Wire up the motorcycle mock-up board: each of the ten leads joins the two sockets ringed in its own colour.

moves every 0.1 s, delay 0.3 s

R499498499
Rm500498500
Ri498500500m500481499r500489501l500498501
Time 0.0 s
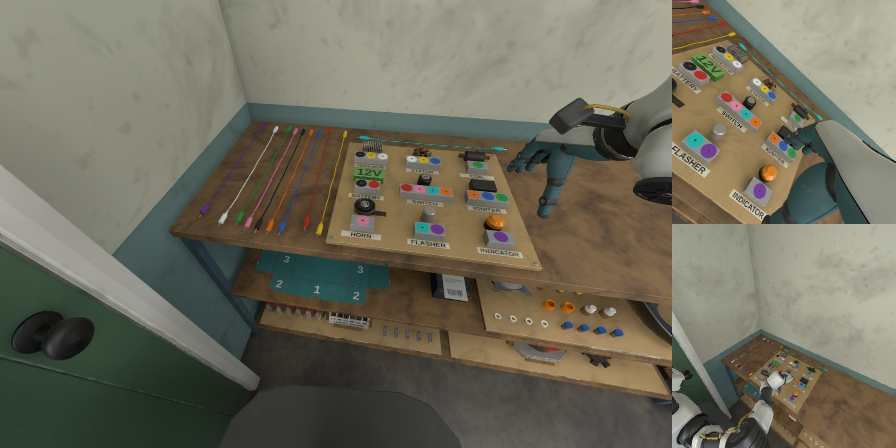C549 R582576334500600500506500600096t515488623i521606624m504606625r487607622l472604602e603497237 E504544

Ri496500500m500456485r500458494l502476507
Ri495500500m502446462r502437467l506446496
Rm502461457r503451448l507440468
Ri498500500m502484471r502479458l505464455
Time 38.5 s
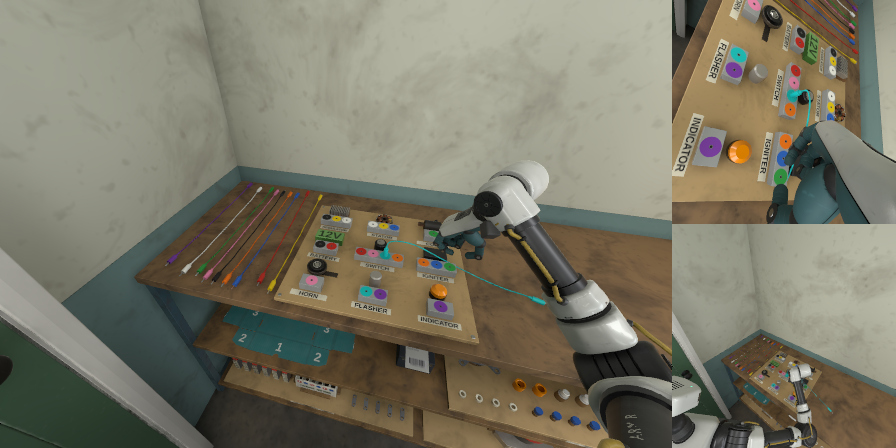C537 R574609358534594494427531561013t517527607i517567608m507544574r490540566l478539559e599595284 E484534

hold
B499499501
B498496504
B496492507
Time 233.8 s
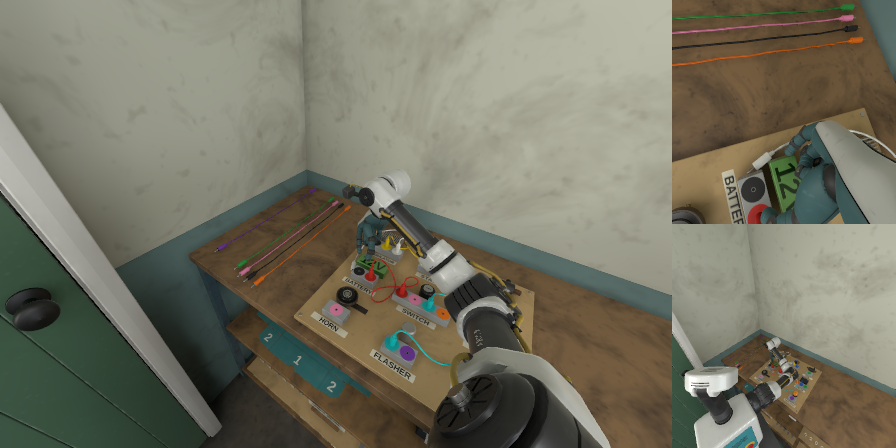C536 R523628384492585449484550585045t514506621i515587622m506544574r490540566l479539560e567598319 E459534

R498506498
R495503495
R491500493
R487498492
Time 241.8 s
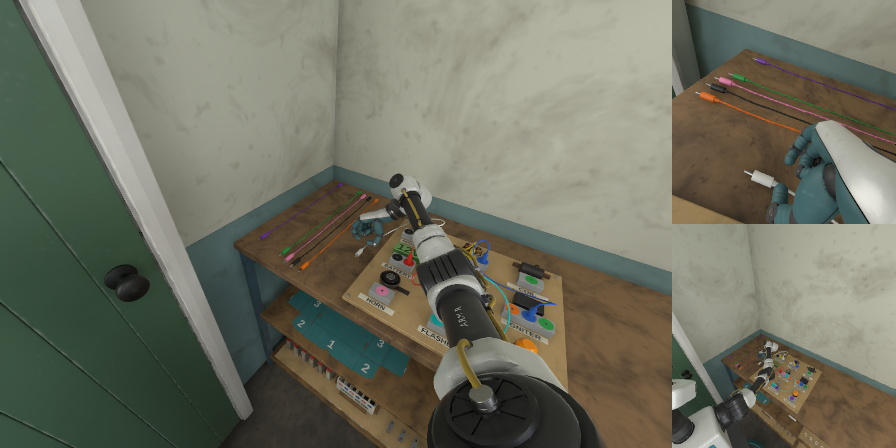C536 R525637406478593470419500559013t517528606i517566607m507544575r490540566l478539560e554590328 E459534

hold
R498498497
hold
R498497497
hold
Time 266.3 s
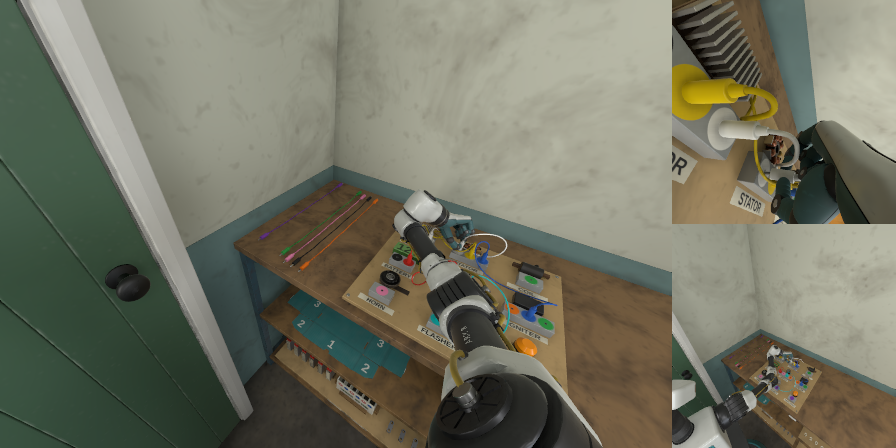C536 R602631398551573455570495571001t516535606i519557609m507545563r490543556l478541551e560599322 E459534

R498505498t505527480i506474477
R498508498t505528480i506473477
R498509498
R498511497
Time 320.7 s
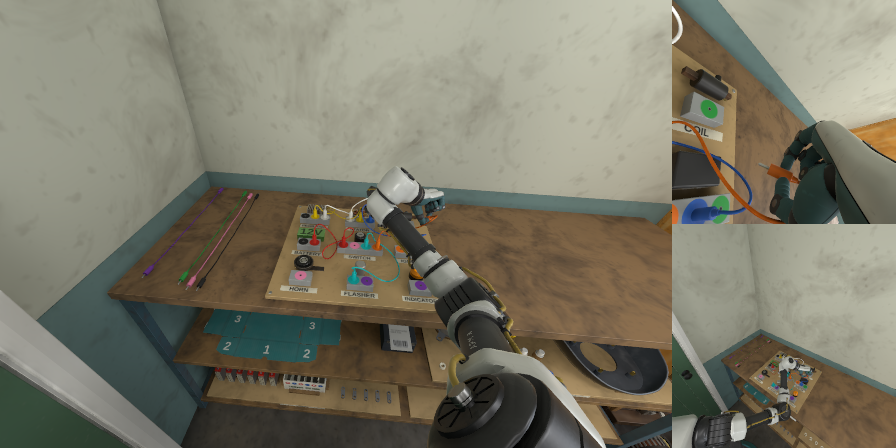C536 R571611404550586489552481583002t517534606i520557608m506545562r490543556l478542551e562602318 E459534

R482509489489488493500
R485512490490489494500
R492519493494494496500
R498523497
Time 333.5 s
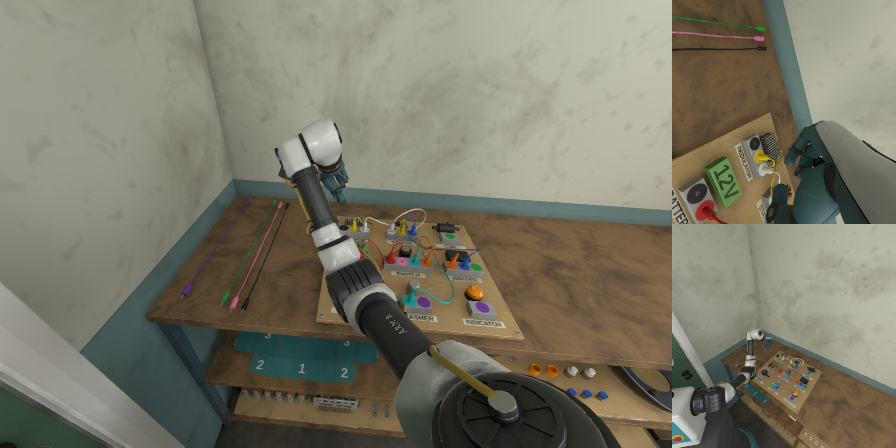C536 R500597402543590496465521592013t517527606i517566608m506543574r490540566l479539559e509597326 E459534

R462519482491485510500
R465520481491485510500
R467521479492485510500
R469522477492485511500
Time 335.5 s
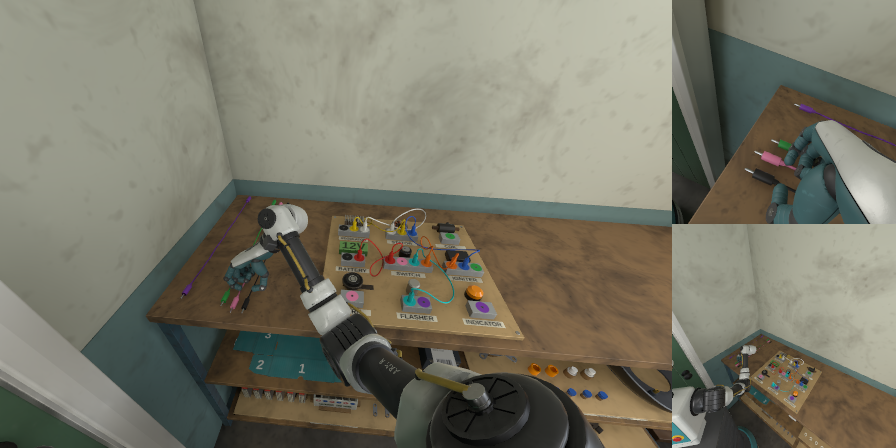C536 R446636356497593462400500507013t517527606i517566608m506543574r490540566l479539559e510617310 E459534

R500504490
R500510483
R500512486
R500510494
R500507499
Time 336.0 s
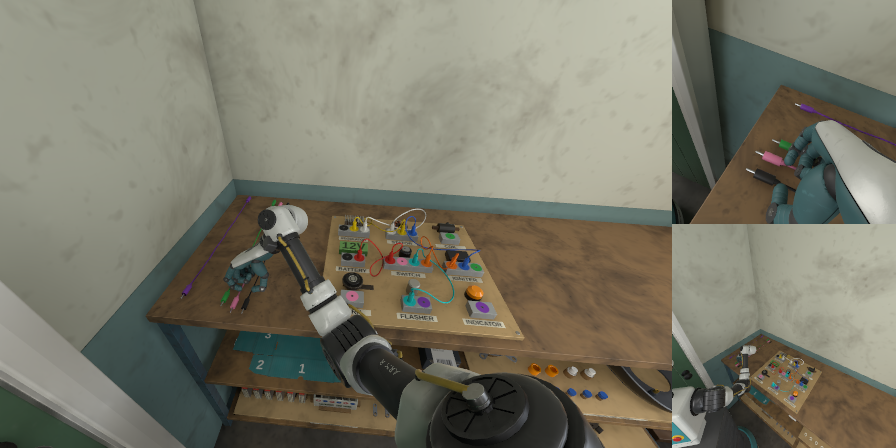C536 R446638353497593462400500507013t517527606i517566608m506543574r490540566l479539559e511620307 E459534

R500505499
R503502498
R507501498
R509501498i500501500
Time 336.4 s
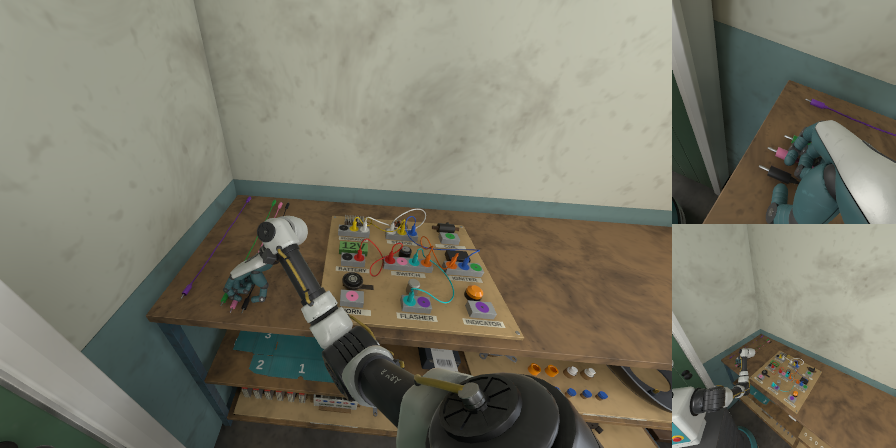C536 R446642351497593462400500507013t517527606i517566608m506543574r490540566l479539559e511621305 E459534

R509502498
R509504498
R509506498
R505508498
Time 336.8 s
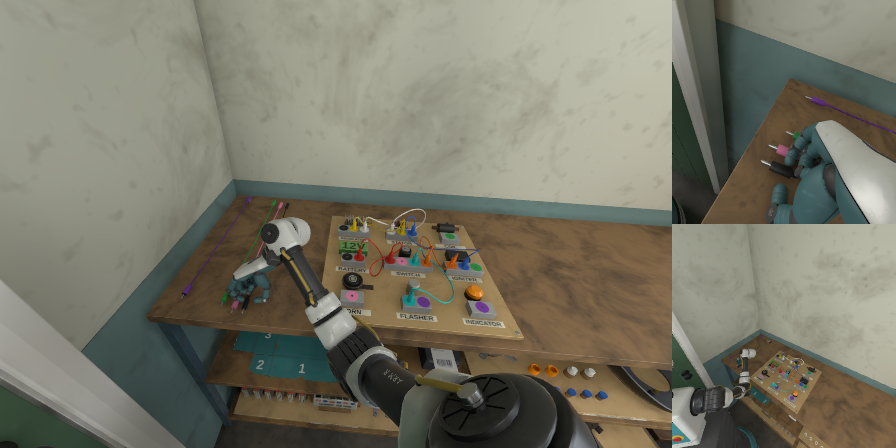C536 R449643351497593463400499507013t517527606i517567607m506544574r490540566l479539559e515622305 E459534

R501508498i499500501
R498506498
hold
Rt499500501
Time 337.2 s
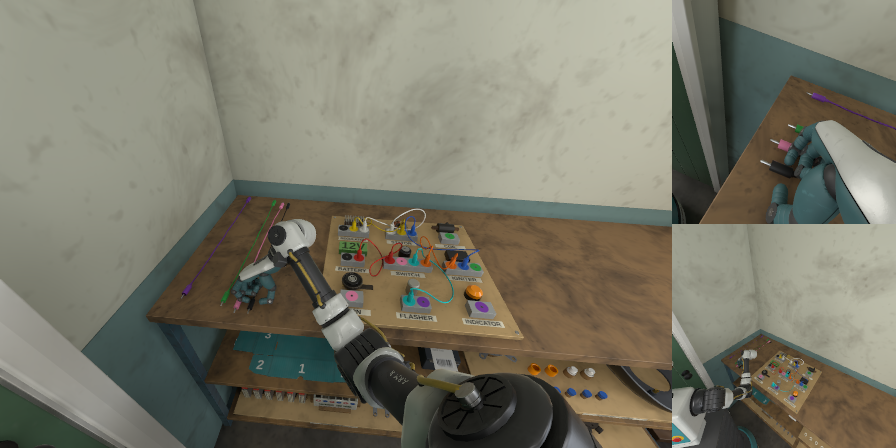C536 R451645351496593463400499507013t517527606i518566607m506544574r490540566l479539559e516623305 E459534

hold
hold
Rt498500501i499502501
Rt499505501i500496501
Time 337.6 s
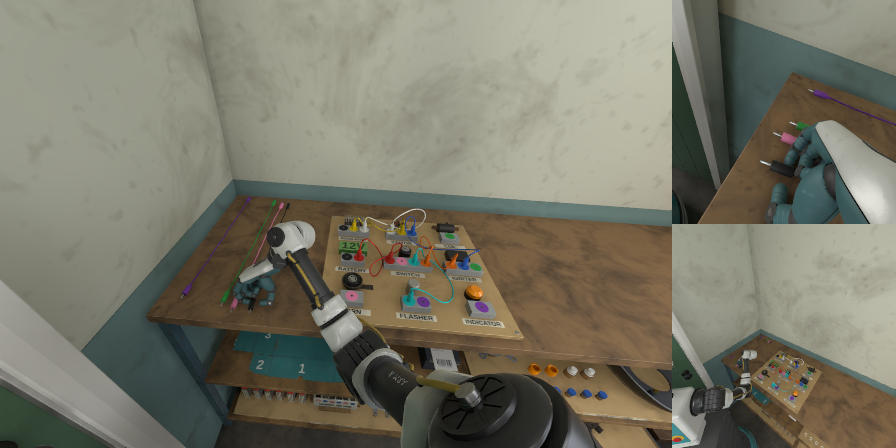C536 R451645351497593463400500507013t518527606i517566607m506543574r490540566l479539559e516623305 E459534

hold
Ri500495500
Ri501495500
Rt499502500i500495500
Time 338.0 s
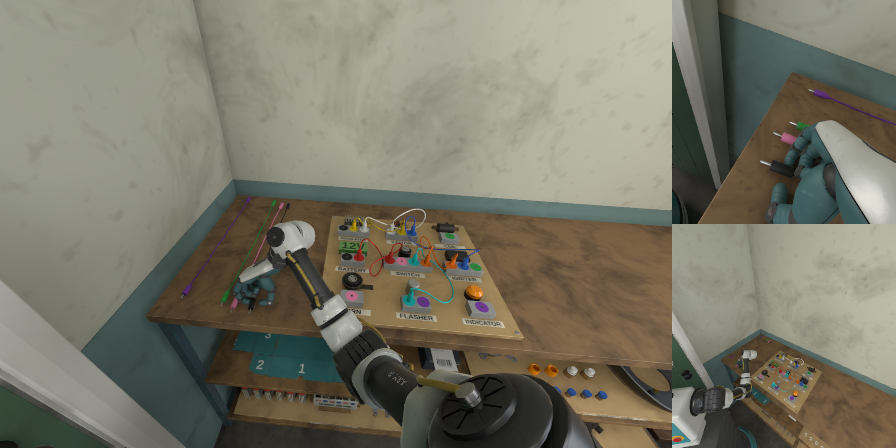C536 R451645351497593463400500507009t518530606i518563608m506543574r490540566l479539559e516623305 E459534

Rt499501500i500495500
Rt499497500i500495500
Rt499499500i500499500
Rt500505498i501497498m500500499r500500499
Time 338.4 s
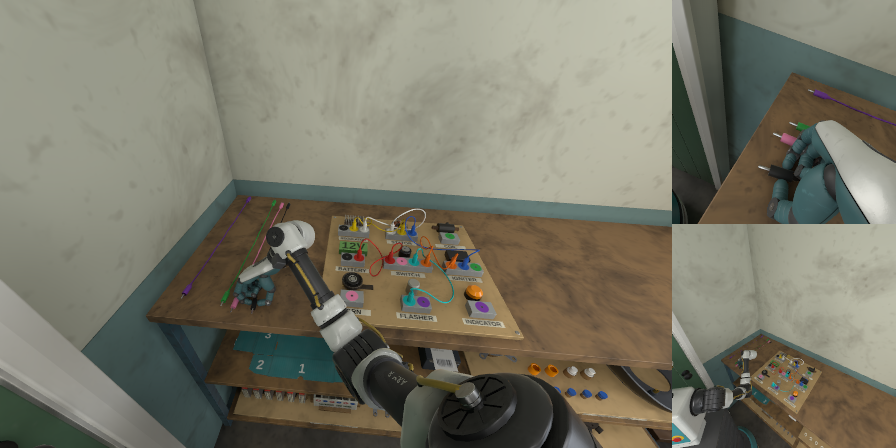C536 R451645351497593463400500507004t518532606i518559608m506543574r490540566l479539559e516623305 E459534

Rt500511496i501494496m500500497r500500497l500501498
R501501498t501514494i502489494l501500497
Rm500500497r500500497l501500497
R500498498t501513494i503488494m500500497r500500497l501501498
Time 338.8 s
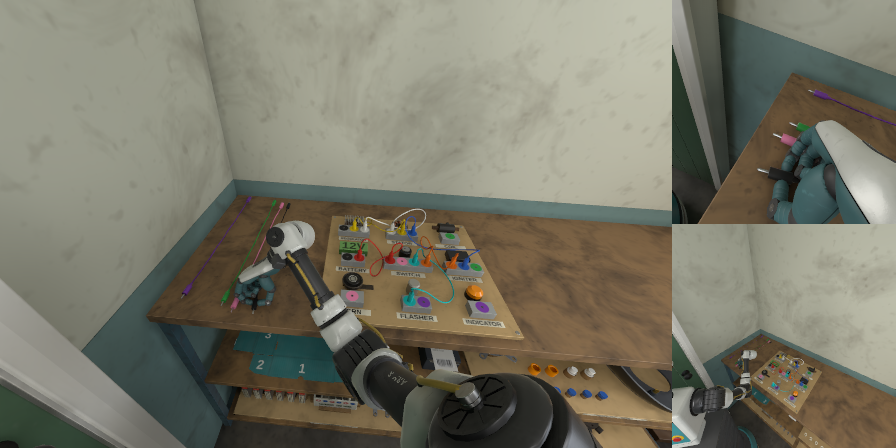C536 R451645351497593463400500507002t518533605i519556607m506543574r490540565l479539559e516623305 E459534

R500493498i502488494m500500497l500500498
R500485498m500500497r499500497l500500498
R500474499t500510495i502491495m500500497l500500498
R508469495500499501500t500505497i499495497m500500497r500501497l500501498
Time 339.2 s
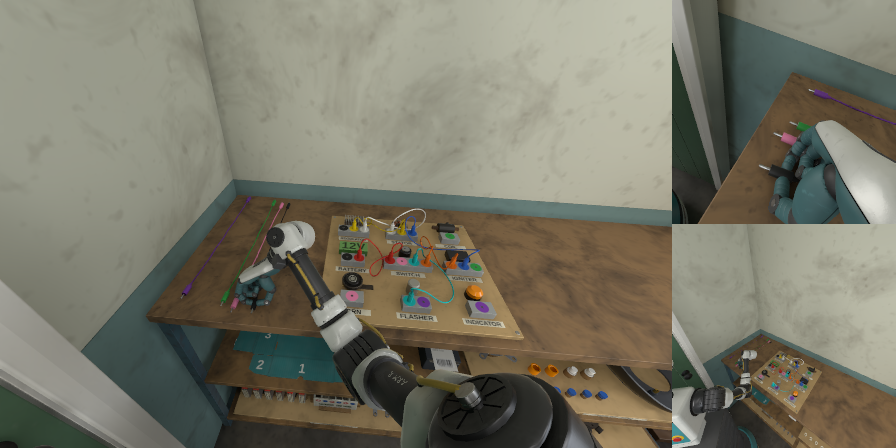C536 R451645351497593462400500507000t518534606i519556607m506544570r491540561l479540556e516623305 E459534

R526474486497497501500m500500497l500501498
R541480476495494501500m500500497r500501498l500501498
R545479472495493500500t501507496i500492496m500501498
R544476471495492499500t501509496i501491496r499501499l500501499
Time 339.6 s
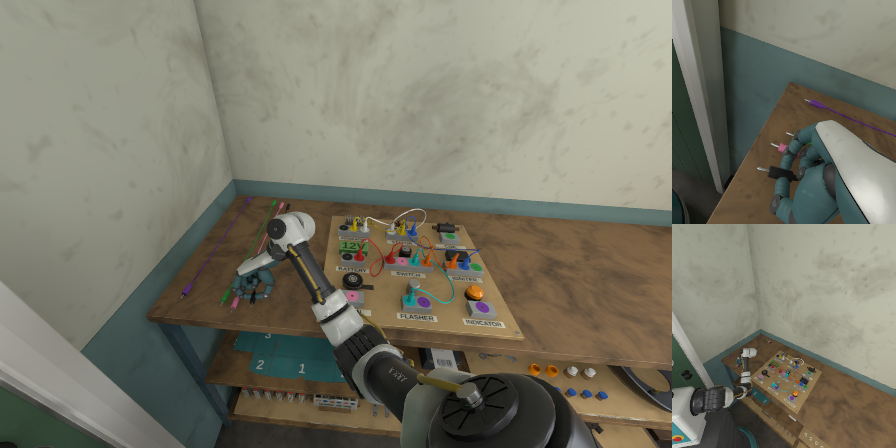C536 R456634349497592461400499506001t518534606i519557607m506544565r490541558l479540553e522622308 E459534

R540472472495492498500t501510495i502490495m500501499
R538467474495492496500t501511494i502489494r500501499
R535462477496492495500t502513493i503488493r500501499
R533458481497492494500
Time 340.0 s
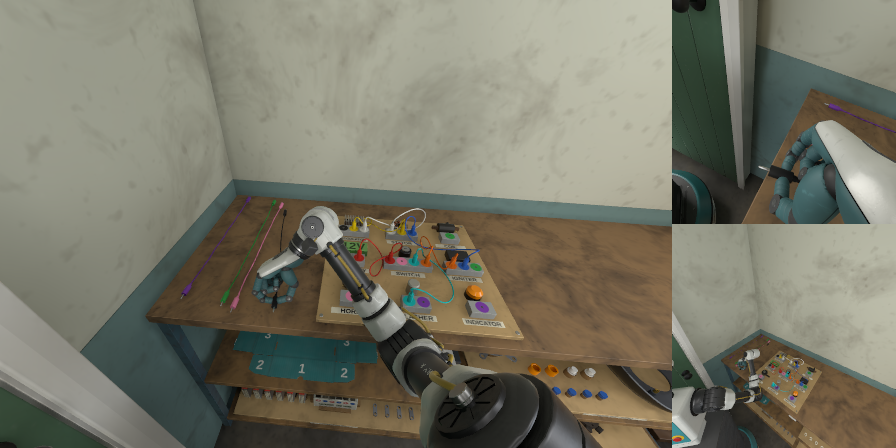C536 R472626338502590456400500496001t518534606i519556607m506545563r490542557l478541551e547617311 E459534

R530454484498492494500
R527452486499493494500r500501500
R526450488500494494500
R526449491501495495500
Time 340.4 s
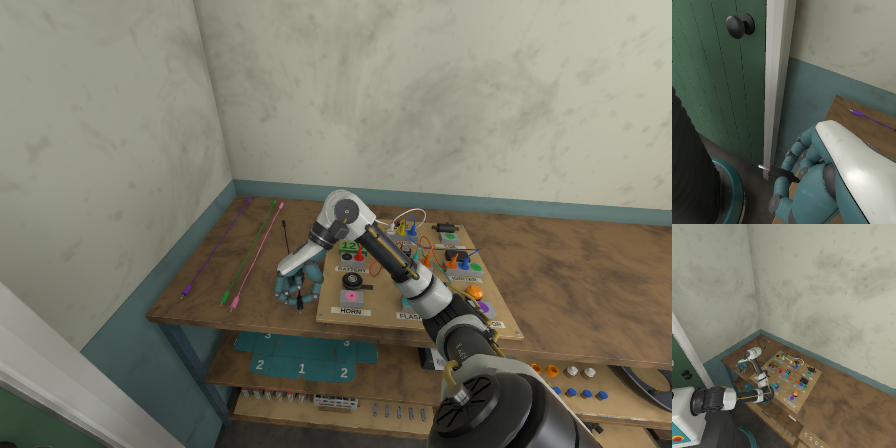C536 R487611329514588454401507484001t518534606i519556607m506545563r490542556l478542551e563601319 E459534

R526449494503497495500
R524455502506500496500
R518468517510505497500
R509485532513509499500
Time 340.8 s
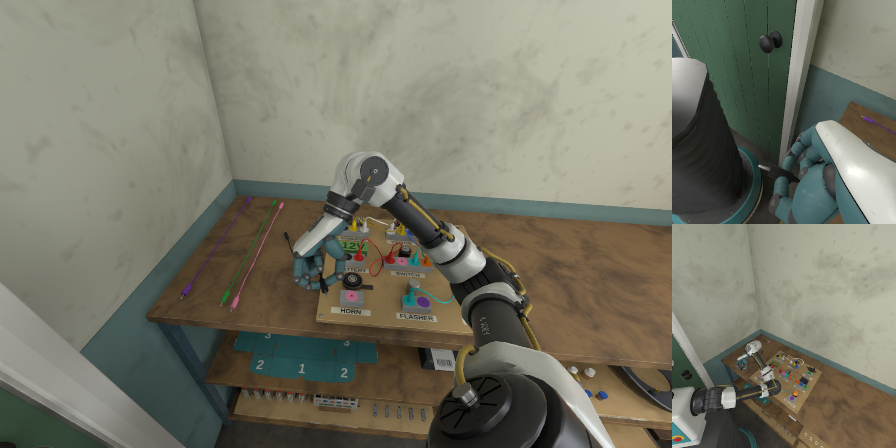C536 R499590325524587457404515477001t519534606i519556607m506545563r490543556l478542551e572583324 E459534

R500503542514511500500t501512494i502489494
R494517547515512501500t501512493
R492524547515512501500t501513493i502488493
R493526545516512500500
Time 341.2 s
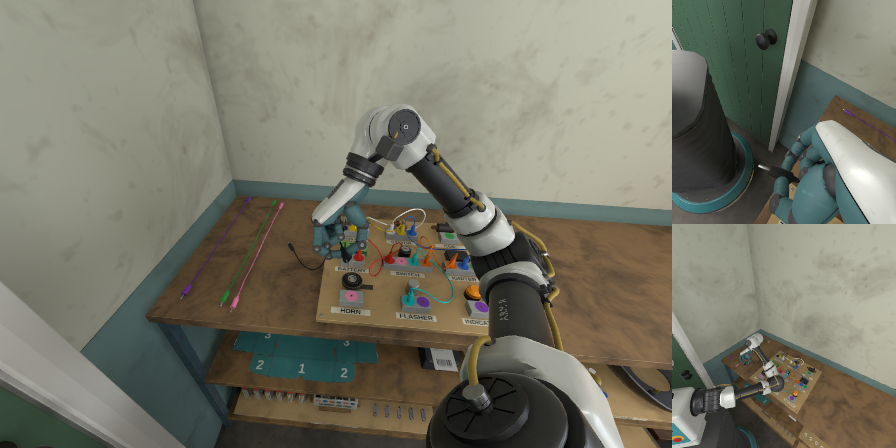C536 R505580336524592469403521488001t519534606i519556607m506545563r490543556l478542551e573577325 E459534

R495527542517512499500
R497526539517511499500
R499525536517511498500
R501524534517511497500
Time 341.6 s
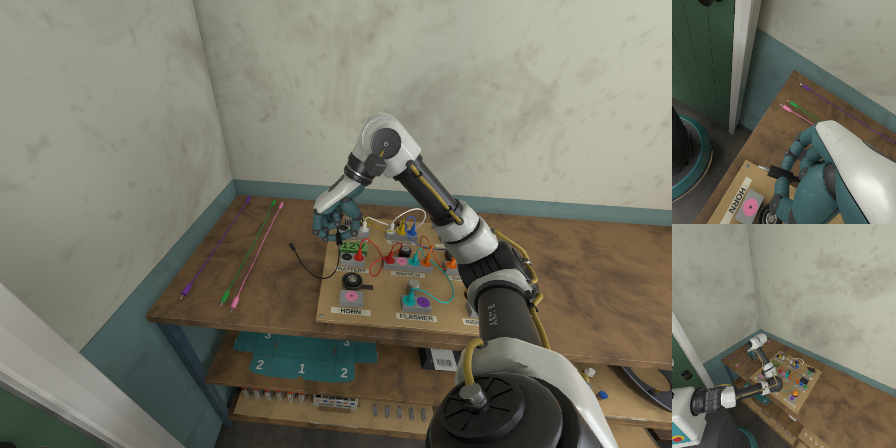C536 R503590356519597485403521510001t518534606i519556607m506545563r490543556l478542551e569585324 E459534

R502522530518510497500
R503521528518510497500
R505519524518510497500
R506517522518509496500
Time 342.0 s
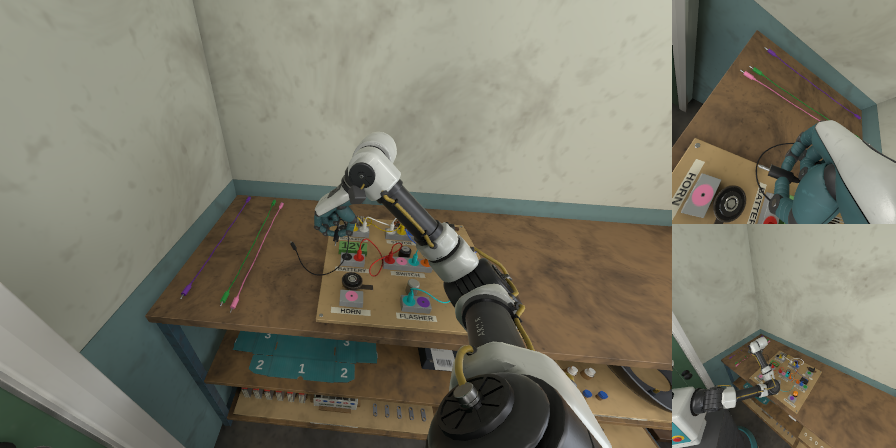C536 R503601372521598505407519531001t518534606i519556607m506545563r490543556l478542551e565595321 E459534

R507515519518509496500
R508514517518509496500
R510513514518509495500
R510511512517509495500
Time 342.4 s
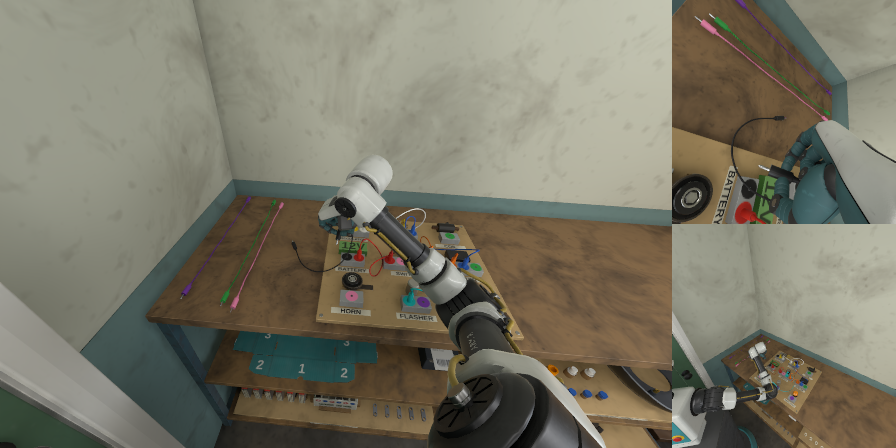C536 R506609384528593525413513547001t518534606i519556607m506545563r490543556l478542551e563605316 E459534

R510509509517509495500
R511508507517509494500
R511507505518508493500
R509508503515507494500
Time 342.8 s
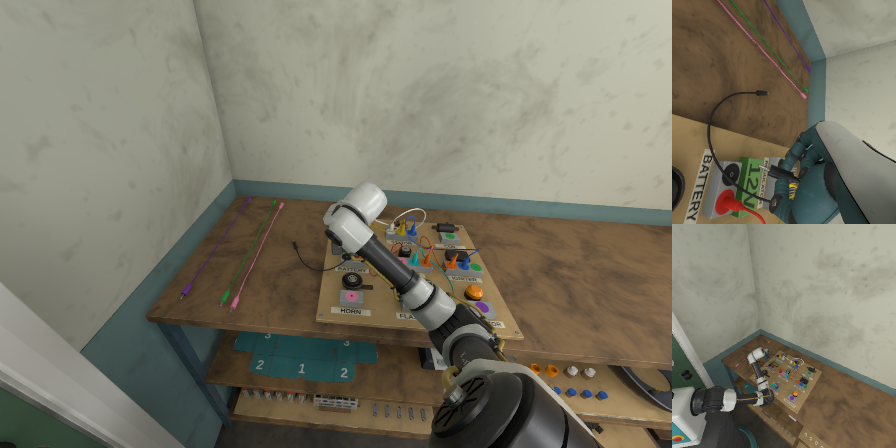C536 R511614391538582543421505561001t518534606i519556607m506545563r490543556l478542551e560614309 E459534

R505517501508504497500
R502522500t502510494i502491495
R500519499t501506497i501495498r500500499
R500511499t501505497
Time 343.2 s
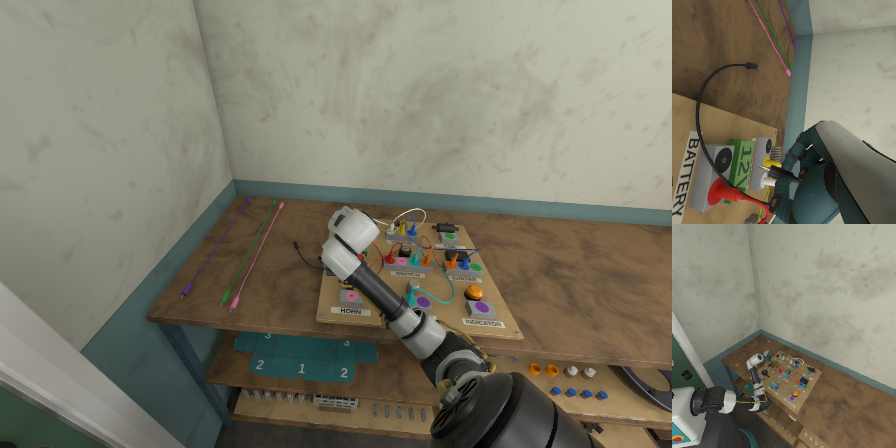C536 R515618394549568554428496570001t518534606i519556607m506545563r490543556l478542551e557623300 E459534

R499504498
hold
hold
hold
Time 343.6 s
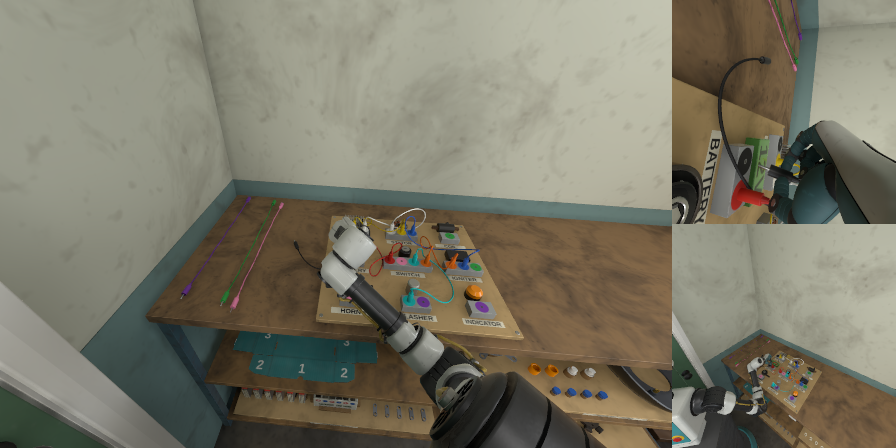C536 R516626394550567555429496570002t519534606i519557608m506545563r490543556l478542551e557625297 E459534

R500503500501500499500
R501507500
R501508500
R500505499
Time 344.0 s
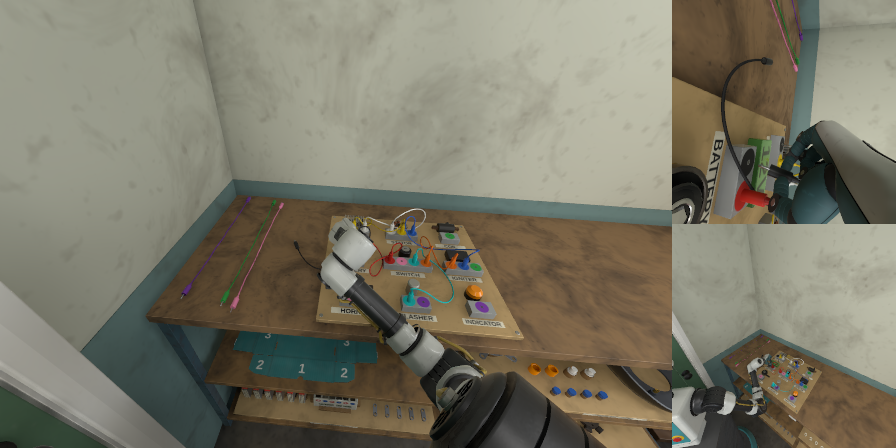C536 R516626394550567555429496570002t519534606i519557608m506545563r490543555l478542551e556625297 E459534

R499502498
hold
R499501497t500506497i501493495
R499501497t501508497i502491495
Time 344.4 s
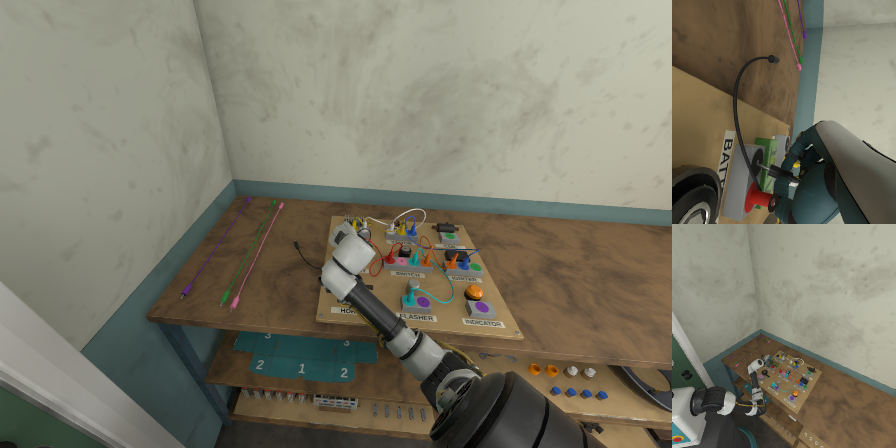C536 R516629394550566555429496570002t519534606i519557608m506545563r490543555l478542551e556626295 E459534

R498501496t501509496i502490494
R498501496t501510495i502489494
R497501496t501512494i502488493
R496502495t502512494
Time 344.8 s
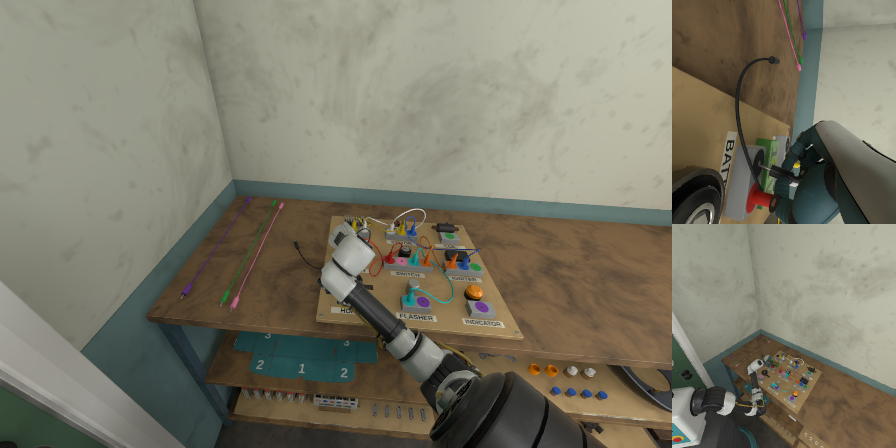C536 R516629394550566555429496570001t518535606i519557608m506545563r490543555l478542551e556626295 E459534

R496502495i502487492
R496502495
R495502495
R495502495
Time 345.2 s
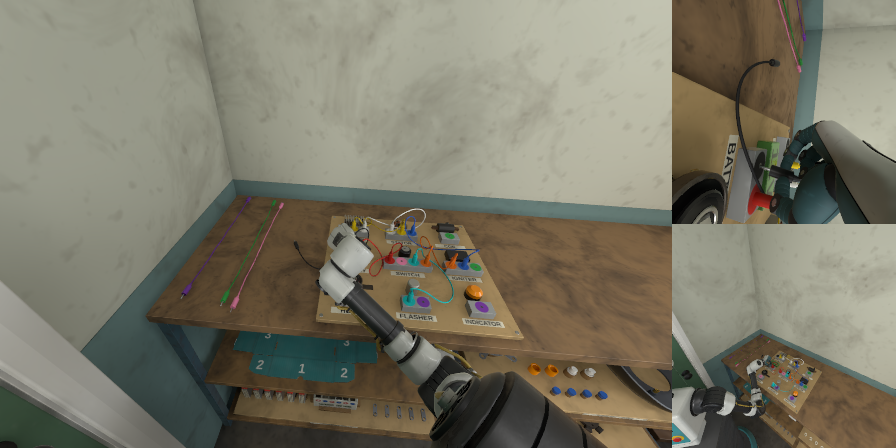C536 R514630392550566555429496570001t518535605i521557608m506545563r490543555l478542551e555627294 E459534

Rt501514493i501485491
hold
hold
hold
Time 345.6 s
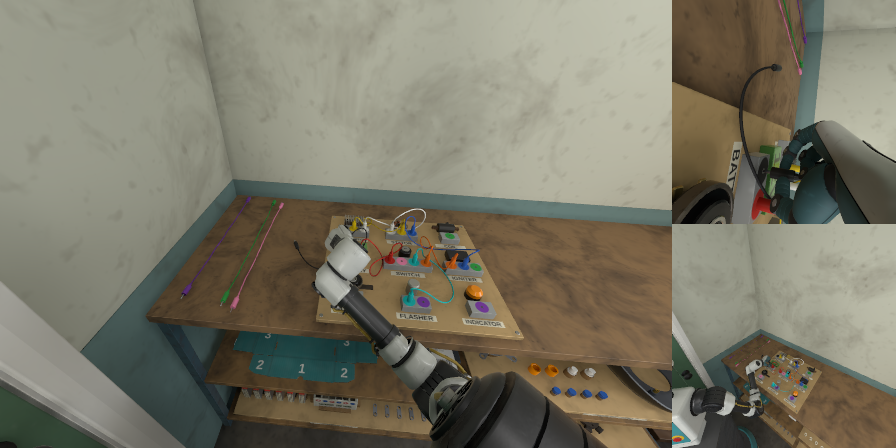C536 R513630391550566556429496570001t517535606i520557608m506545563r490543555l478542551e552629293 E459534

hold
R500500499t504521487i505479485m500500501r500500501
R500503499t505527481i506474479
R500507499i507474478
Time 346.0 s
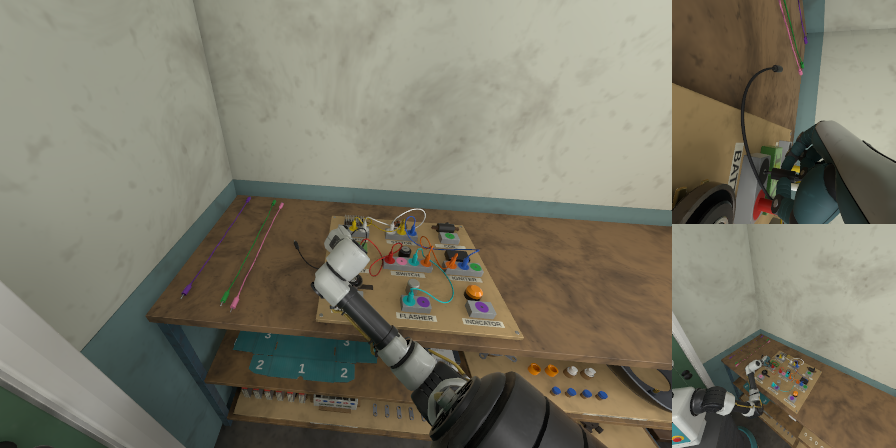C536 R513630391550566555429496570001t516535606i518557608m506545563r490543555l478542551e552629293 E459534

R500511499
R500512499t506527480m500500499
R501513499r500500499
R502514499
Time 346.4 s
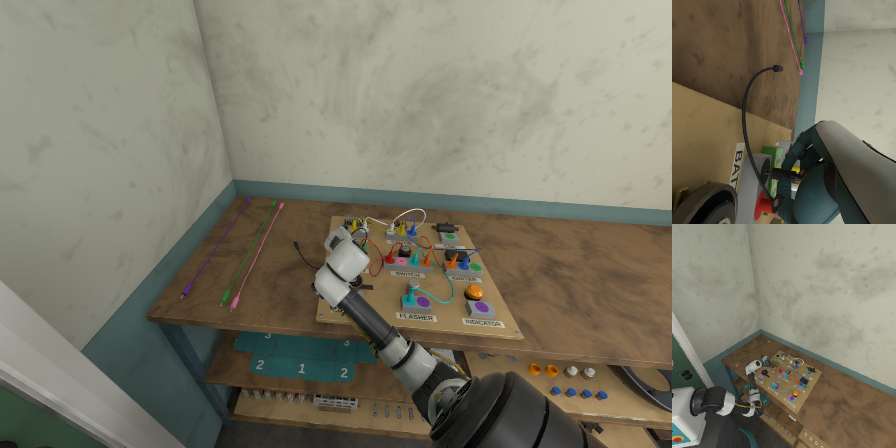C536 R513632392550566556428496570000t516536606i518557609m506545563r490543556l478542551e552629292 E459534

R501515500
R499513500
R499513499
R499514498
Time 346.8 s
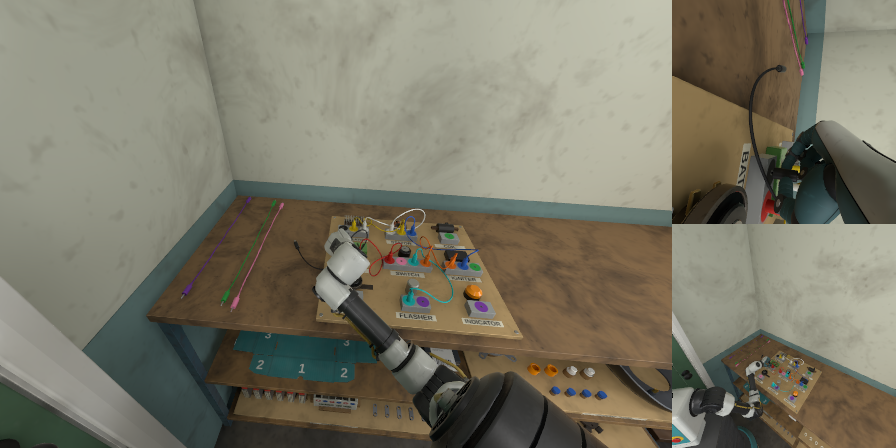C536 R513634392550566556428495570000t515536605i518558608m506545563r490543556l478542551e553629292 E459534

hold
R500514499
hold
hold
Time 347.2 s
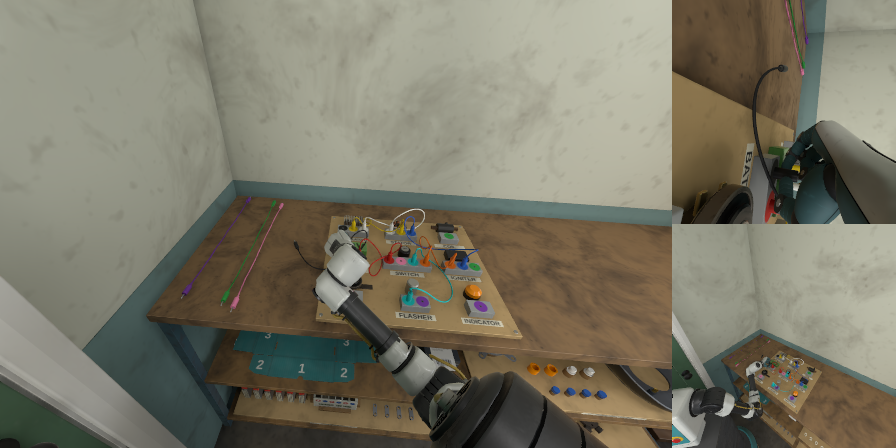C536 R513634392550565557428494570000t514537605i518558609m506545563r490543556l478542551e552630292 E459534

R499507500
R499500500
R499496500
R498494499
R498497499
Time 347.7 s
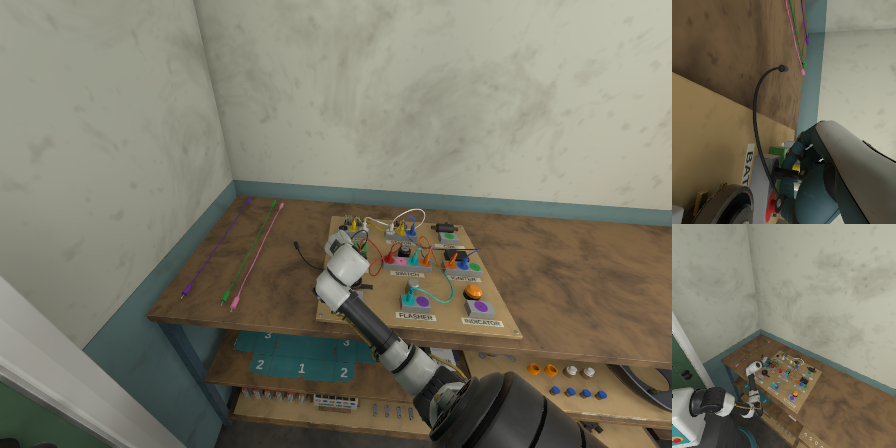C536 R513634392550566556428495570000t514537605i518558609m506545563r490543556l478542551e552629292 E459534

R498500499i507472477
R498501499
hold
hold
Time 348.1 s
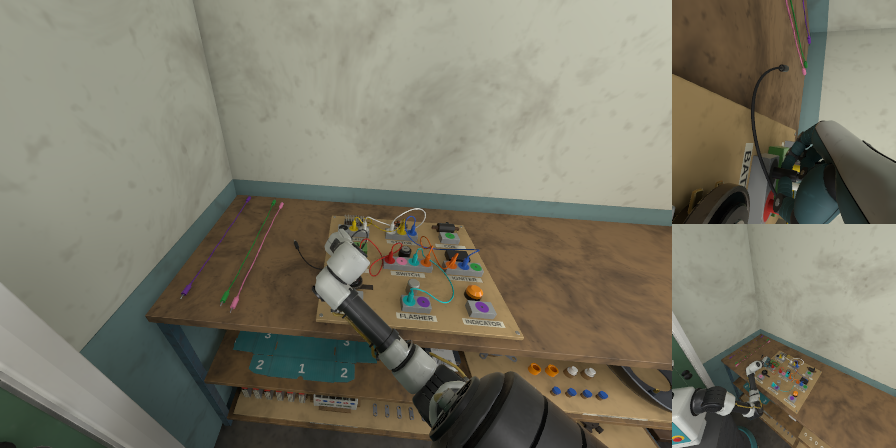C536 R513633391550566555428496570000t515537606i518558609m506545563r490543556l478542551e552629291 E459534

Rt506524484i506475481m500500501r499500501l500500501
R498500499t504510495i503490492m500499505r500499504l501499503
R498499499t502490500i499510498m500498508r500497509l501498507
R497498497t501483501i498518499m500500506r500499505l500499505
R495493495t499482501i496520500m500500506r500499503l500499502
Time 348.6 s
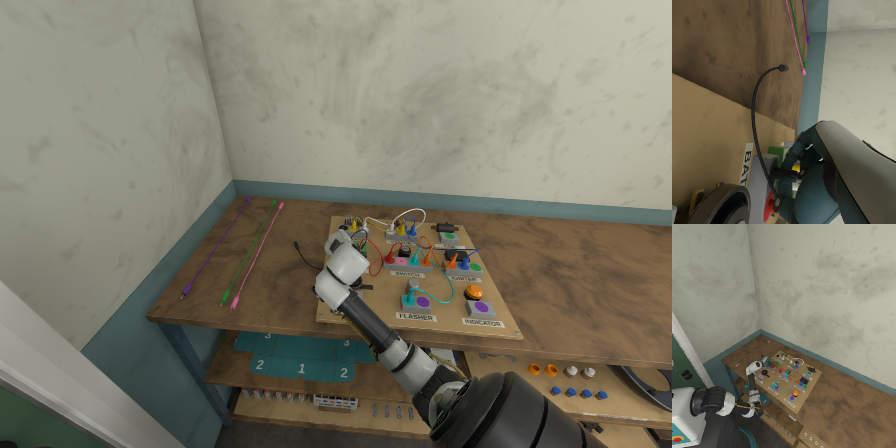C536 R513633391550566556428496570000t515536606i519558609m506544564r490542557l478541552e552629291 E459534

R494485493t500489501i498510501m500500505r500500504l500500502
R492476490t500497500i499502500r500500503
R490469488r500500502
R490462489l501500501
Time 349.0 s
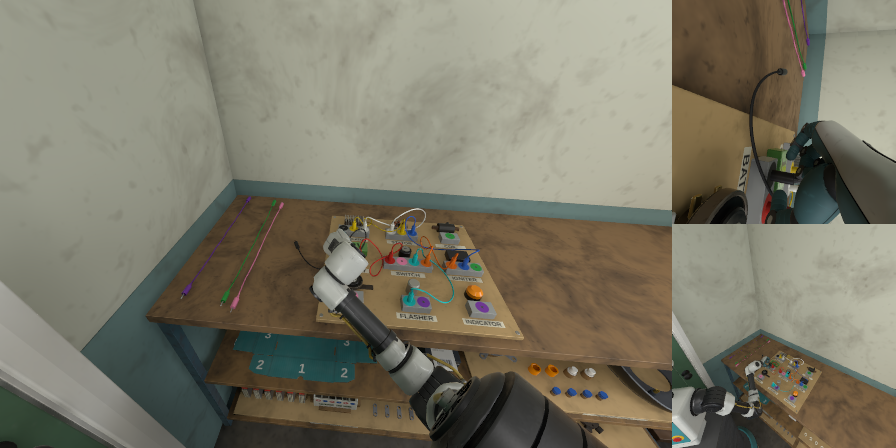C536 R512631390550566555428496570027t516518607i517577608m506543573r490540564l478539557e550630291 E459534

R492458491i500499500
R495459494
R497463496
R498476497
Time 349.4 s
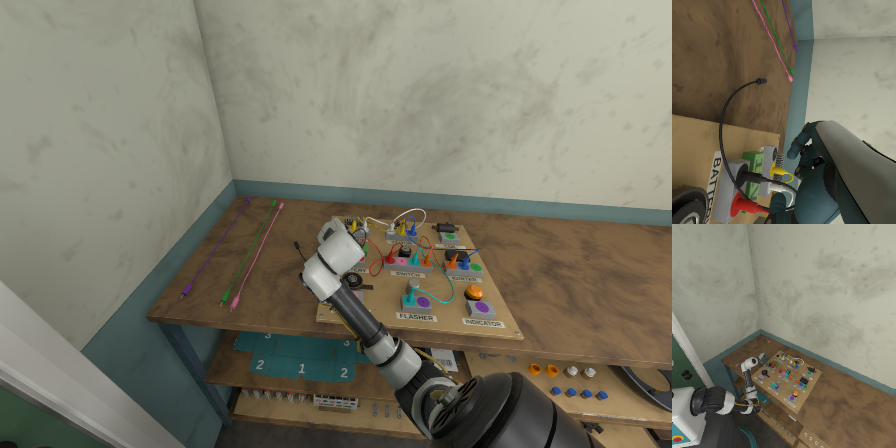C536 R508614385550566555428496570026t516518607i517575608m506543575r490540566l479540559e543630295 E459534

hold
hold
hold
hold
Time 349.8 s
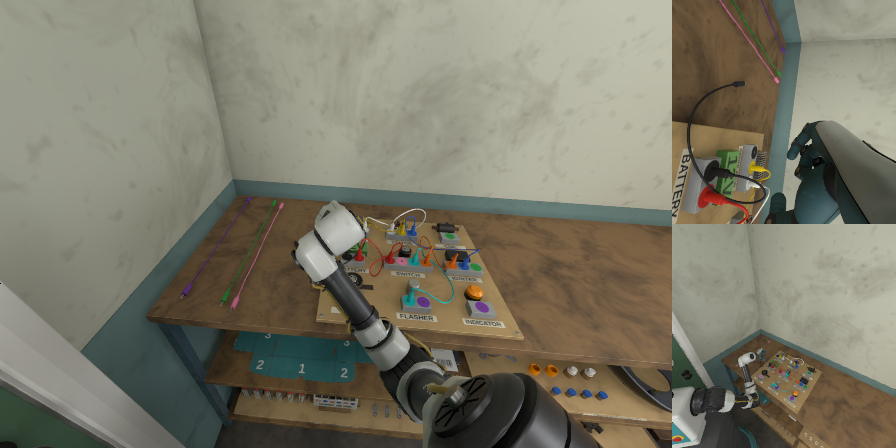C536 R507606385550566555428496570026t516518607i517575608m506543575r490540566l479540559e538627300 E459534

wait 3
R496500501500506506500t500505500i500495500
R494501504500511512500
R492502506501514514500t501504500i501495500
R492501507501514514500i501495500
R492501507501514514500
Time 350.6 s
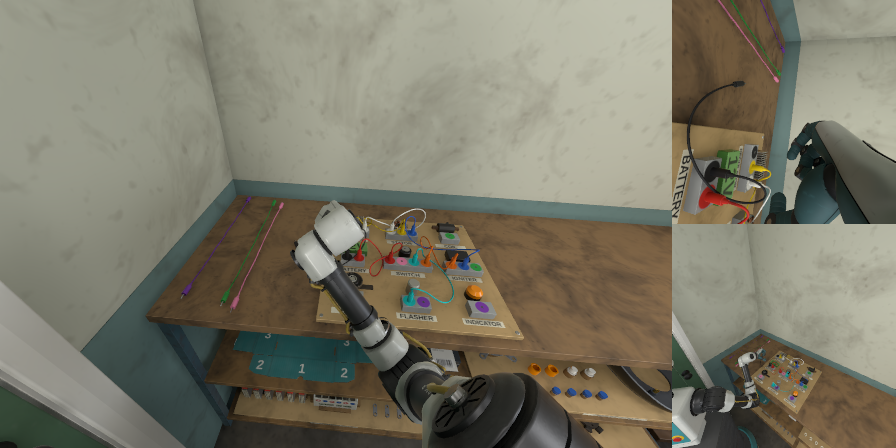C536 R506607385549570552433492574022t516521607i517572608m506543575r490540566l479540559e535628300 E459534

R492501507501514513500t500503500i500498500
R491502507500514513500t500503500
R491502507500514513500t500500499i500498499
R491503507501515514500t500504498i501494498m500500498r500500498l500500499
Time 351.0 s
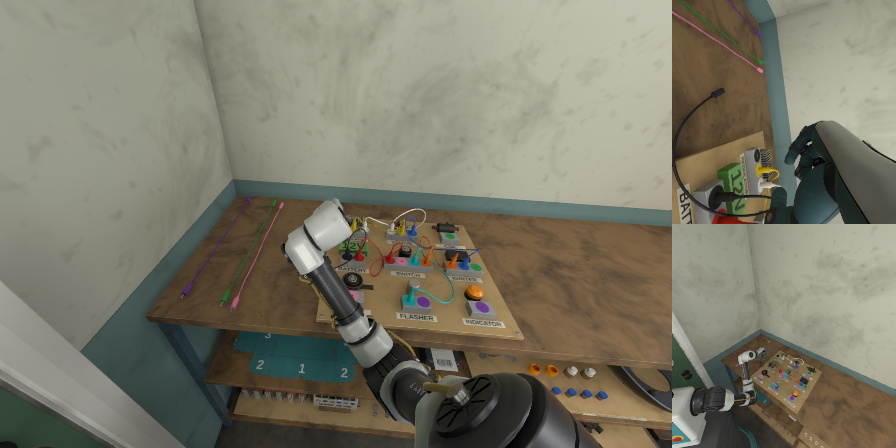C536 R503609388544579543452480586017t517524607i518567608m506543575r490540566l479540559e528627301 E459534

R491504507501515514500t500501499i500498499m500500499r499500500l500499500
R490504507501514513500t501505499i501496499m500500498r500500498l500500499
R490505507500514512500t500500501i499504501m500500501r500500501l500500501
R489506507500515513500t500499501
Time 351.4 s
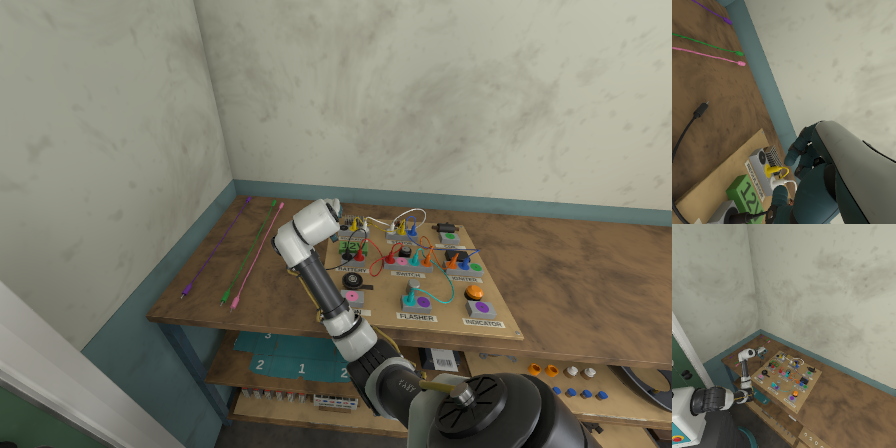C536 R499611392536587535477472593011t517527605i518563606m506543573r490540565l479539559e521626302 E459534

R489506507501515513500
R489506506501515512500
R488507506501515512500
R488508506501515512500
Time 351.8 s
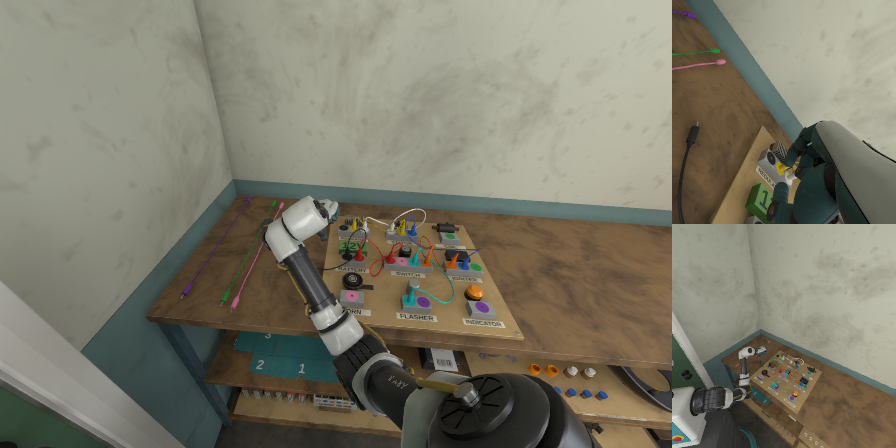C536 R494615395525593528503470595012t517528606i517566607m506543574r490540566l479539559e514623303 E459534

R488508506501515512500
R488509505501516512500
R488509505501516512500
R488509504501516512500
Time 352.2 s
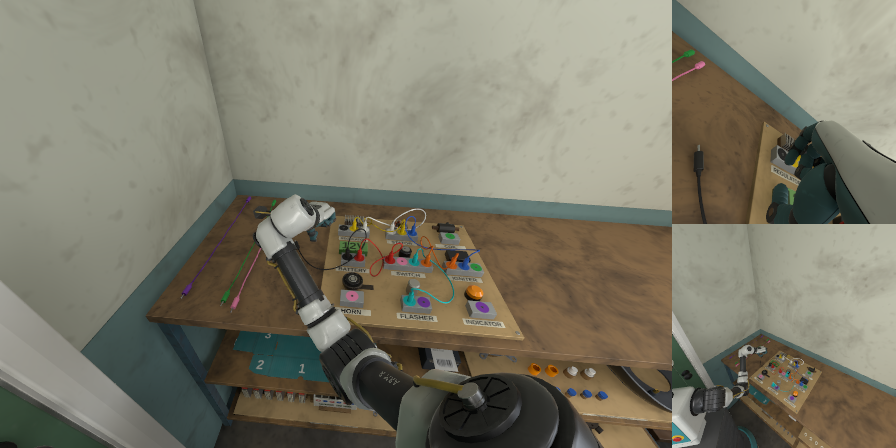C536 R489619398514596525530472591013t517527606i517567607m506543574r490540566l479539559e508621305 E459534

R489509504502516511500
R489511503502516511500
R489512503502516511500
R490512502502516511500
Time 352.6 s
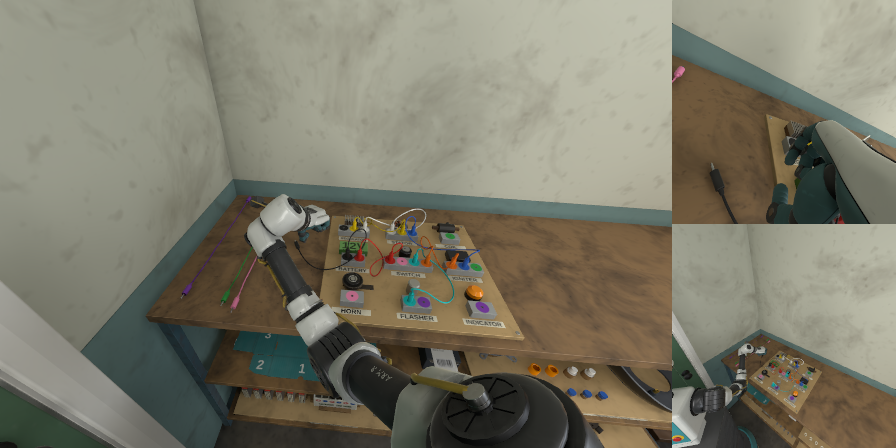C536 R483623401503597524555478581013t517527606i517567607m506543574r490540566l479539559e503617306 E459534

R491511502502516511500
R492512501502517510500
R491512501502517510500
R491513500502517510500
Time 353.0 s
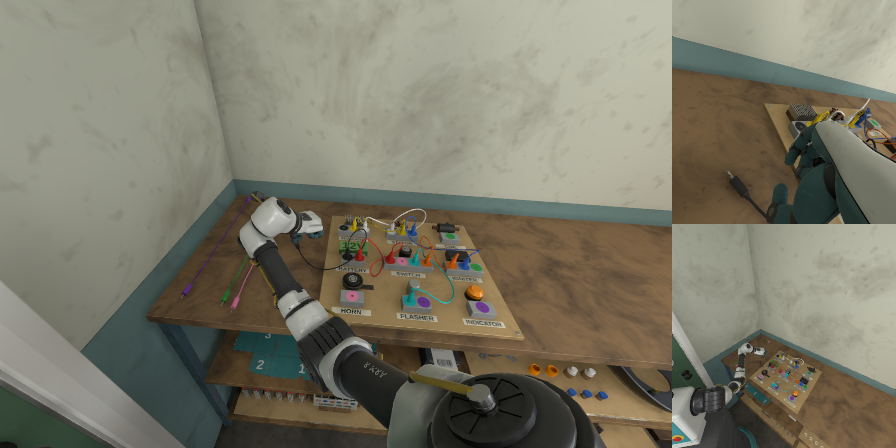C536 R479629403493596527575487565013t517527606i517567607m506543574r490540566l479539559e499614307 E459534

R492511500503516509500
R495507499502510506500
hold
hold
